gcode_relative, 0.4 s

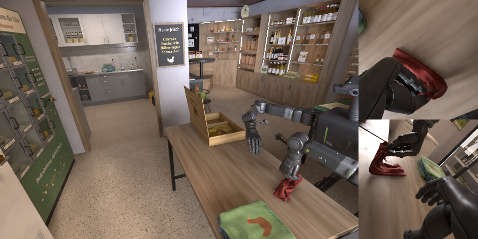R 500 -185 902, 12 29 -95, 35 88 31, 62, tips 15 8 124, 21 85 125, 4 85 125, -12 86 121, -28 88 109. L 447 28 888, -64 -5 -77, -77 -7 64, 0, tips 15 -36 125, 22 -51 126, 4 -51 126, -13 -47 122, -27 -49 109. Base. Camera 1169 528 1543, -23 -88 -42, -96 28 -6

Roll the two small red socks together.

T1 G91 G1 X0.0 Y0.0 Z0.0 A0.0 B0.0 C0.0 S62.1
T2 G91 G1 X2.9 Y0.8 Z-0.7 A-0.5 B2.2 C1.1 S0.0
